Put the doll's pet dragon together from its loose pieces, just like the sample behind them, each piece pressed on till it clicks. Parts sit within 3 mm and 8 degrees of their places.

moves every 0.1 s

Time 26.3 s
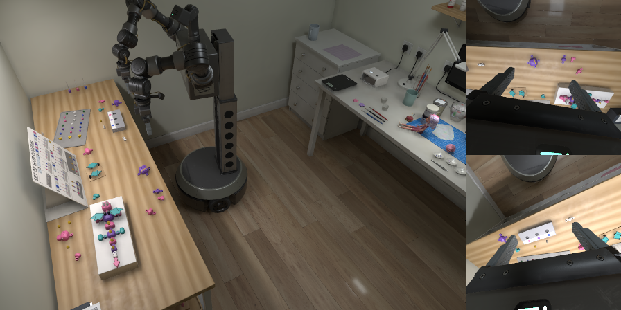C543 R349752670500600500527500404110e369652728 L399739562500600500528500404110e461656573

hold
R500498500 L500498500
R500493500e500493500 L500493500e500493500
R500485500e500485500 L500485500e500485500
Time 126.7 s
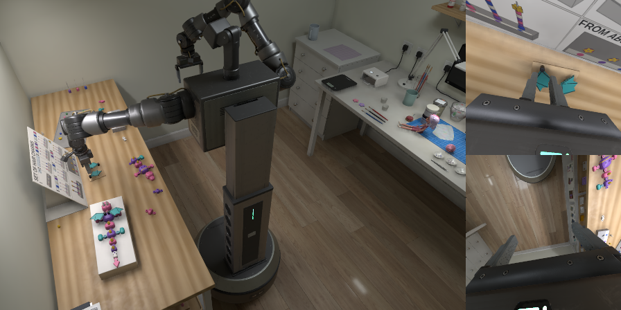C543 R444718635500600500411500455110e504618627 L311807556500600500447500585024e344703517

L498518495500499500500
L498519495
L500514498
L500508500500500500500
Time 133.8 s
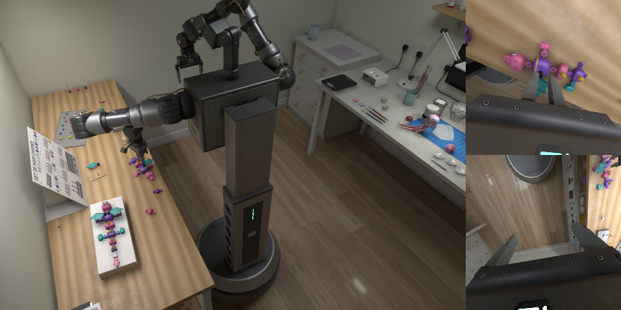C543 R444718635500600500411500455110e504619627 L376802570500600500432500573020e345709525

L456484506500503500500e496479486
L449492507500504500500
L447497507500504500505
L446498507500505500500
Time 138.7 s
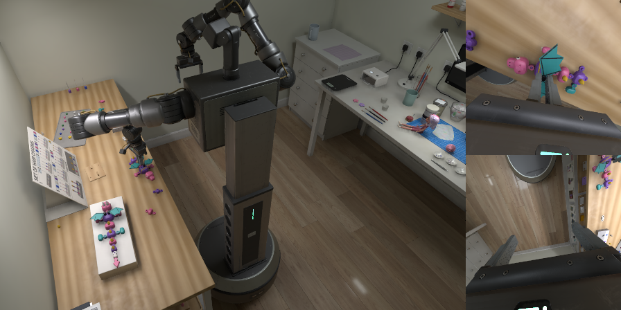C543 R444718635500600500411500455110e504618627 L377803567500600500431500573010e345708522

hold
hold
L499505500
L499510500
L499510500
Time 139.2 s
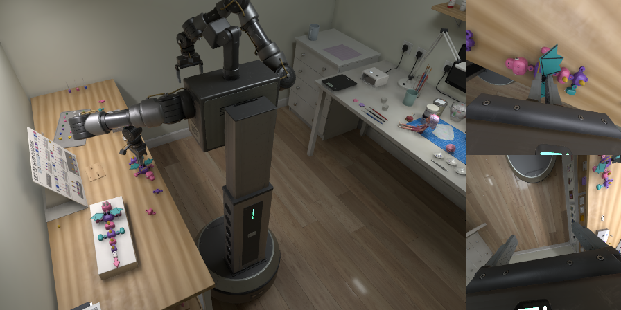C543 R444718635500600500411500455110e504618627 L377805567500600500431500573010e345708523

L500507500
L500504501
L501504500
L501504500
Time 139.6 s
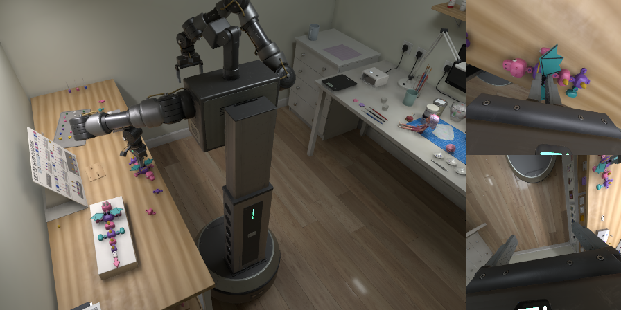C543 R444718635500600500411500455110e504618627 L377807567500600500431500573010e345710523

L500504500
L500505500
L500506500
L500506500
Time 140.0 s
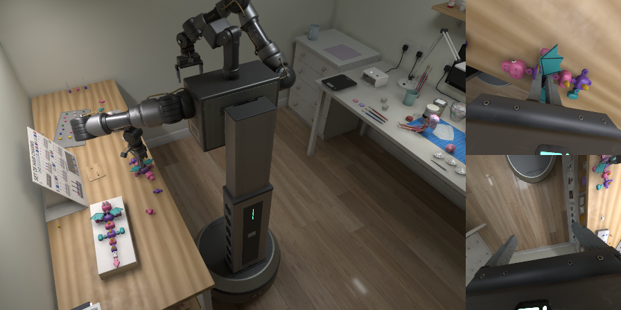C543 R444718635500600500411500455110e504618627 L377809567500600500432500573010e345711523

hold
L500503500
L500500500
L500497500
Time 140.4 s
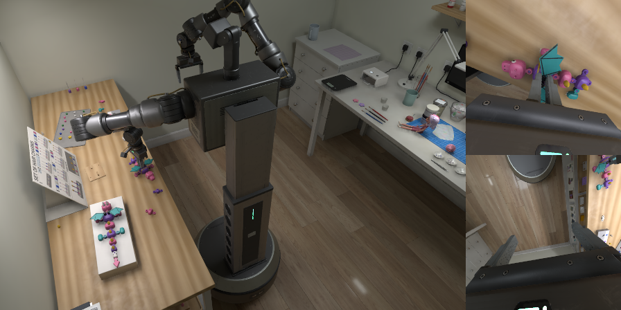C543 R444718635500600500411500455110e504619627 L377809567500600500432500573010e345711523

L500495500
hold
hold
hold
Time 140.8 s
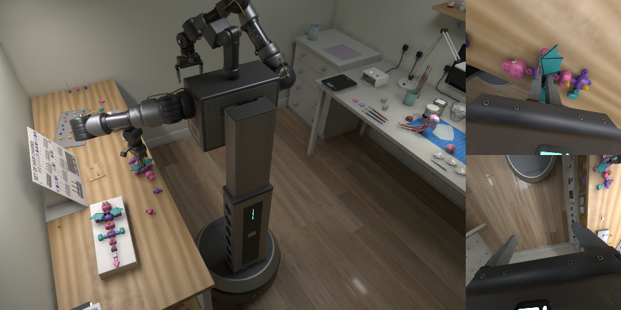C543 R444718635500600500411500455110e504618627 L377808567500600500431500573010e345710523

hold
L500501500
L501503500
hold
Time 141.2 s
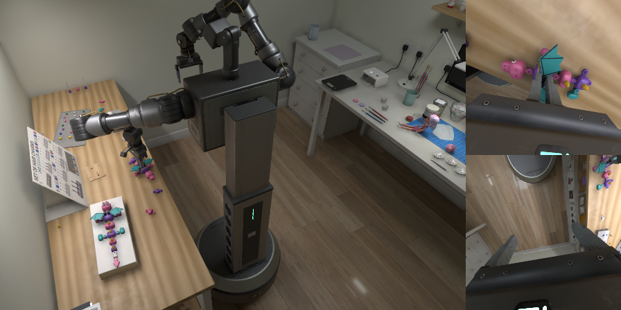C543 R444718635500600500411500455110e504618627 L377808567500600500432500573010e345711523

L500501500500500500510
hold
hold
hold
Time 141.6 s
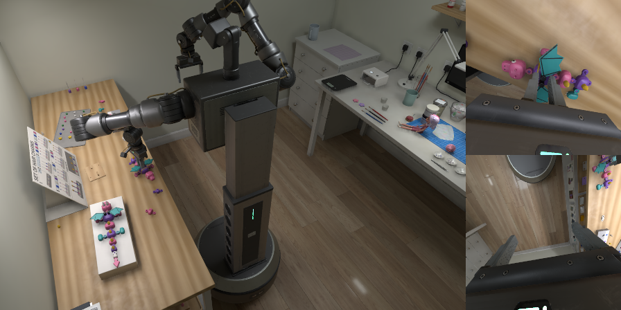C543 R444718635500600500411500455110e504618627 L377809567500600500432500573020e345711523

L500498500
L501489498500501500500
L502480494500503500500
L507477481500507500500
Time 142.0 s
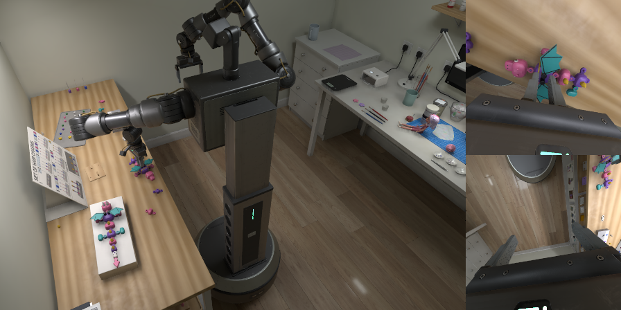C543 R444718635500600500411500455110e504618627 L377805566500600500433500574020e345708522

L512480467500511500500
L515487456500515500500
L516493451500518500523
L517497449500520500500
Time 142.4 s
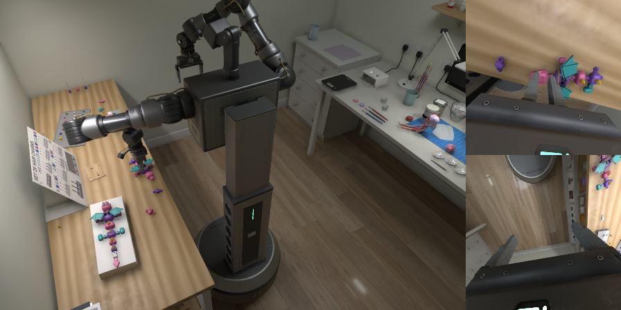C543 R444718635500600500411500455110e504618627 L383799549500600500449500586025e345704508

L517499451500521500500
L517499451500523500500
L517500451500523500500
L517501450500523499500
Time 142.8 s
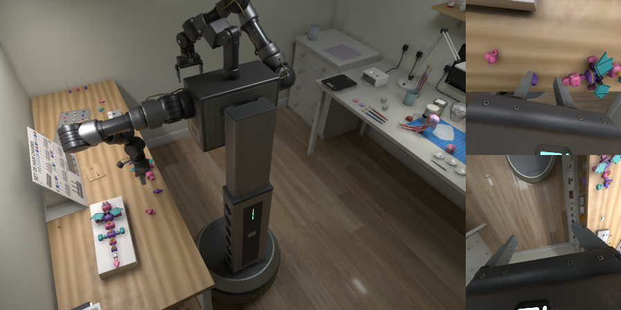C543 R444718635500600500411500455110e504618627 L390798529500600500480500598043e349698491

L517503451500522499500
L517505451500521500500
L516507453501519500500
L513512458501516500500
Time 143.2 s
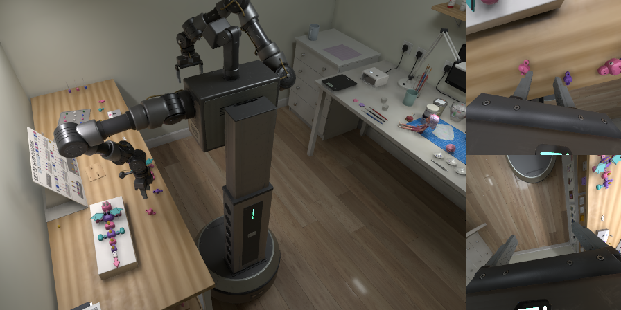C543 R444718635500600500411500455110e504618627 L397800508500600500509500600043e353689479

L509517466500513500500
L506519479500509500500
L503517490501505500500
L501510497501502500500
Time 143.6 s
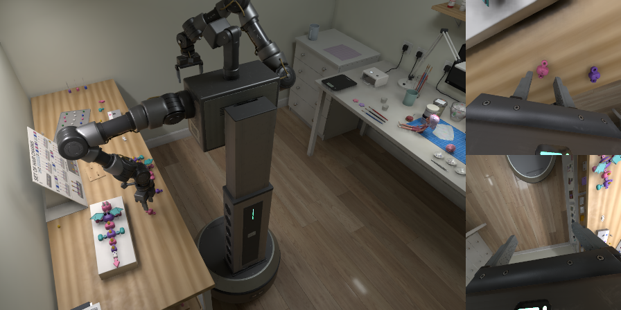C543 R444718635500600500411500455110e504618627 L400808498500600500523500597043e353693479

hold
hold
hold
hold
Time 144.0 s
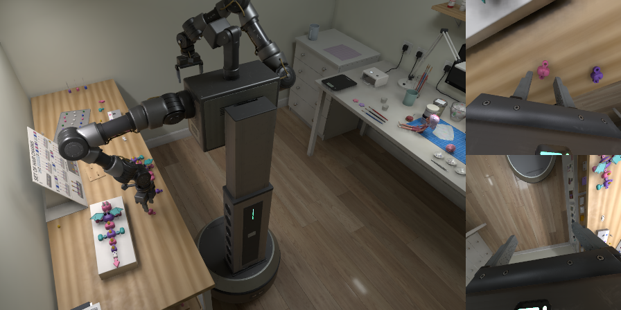C543 R444718635500600500411500455110e504618627 L400808498500600500523500597043e353694480

hold
L500500501
L500500501
hold
hold
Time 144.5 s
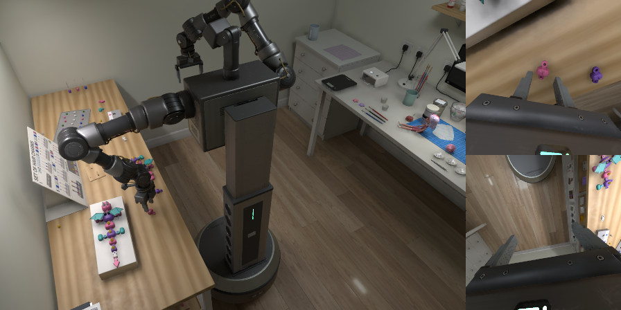C543 R444718635500600500411500455110e504618627 L400808498500600500523500597043e353694480

L500512500
L500523500500501500500
L500525500
L500519500
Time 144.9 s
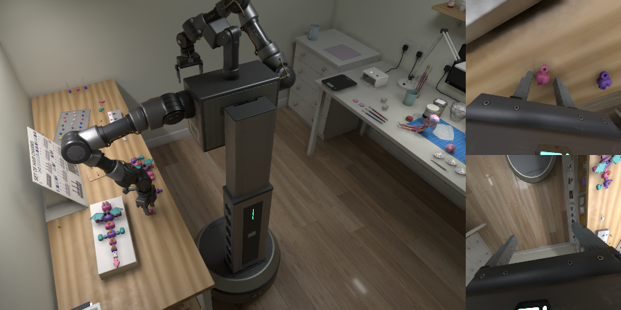C543 R444718635500600500411500455110e504618627 L400817498500600500524500597043e353701483

L500510499
L501503500500500500460
L500500500500500500460
L500500500500500500460
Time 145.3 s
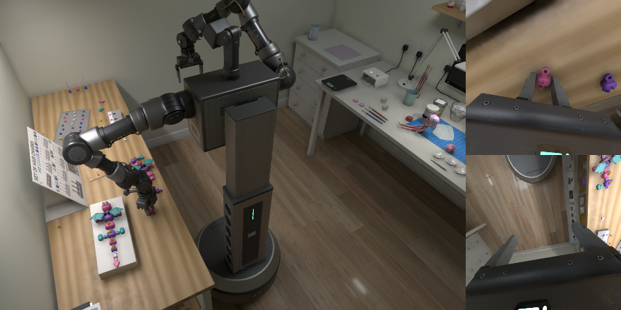C543 R444718635500600500411500455110e504618627 L400818498500600500524500597030e353703484

L500500500500500500470
L500498500
L500489501500498500500
L499478503500494501500
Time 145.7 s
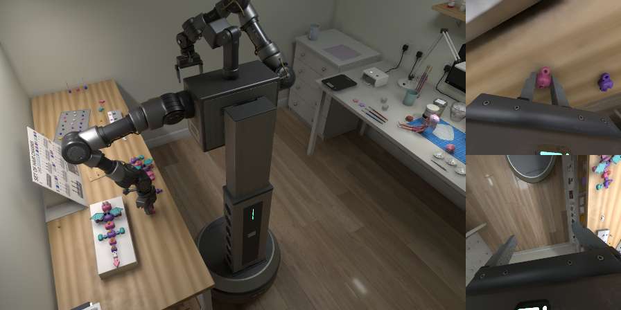C543 R444718635500600500411500455110e504618627 L399816498500600500522500598028e353702483

L495470513500488500500
L489469525500481500500
L483474537500475499500
L480483544499471499500
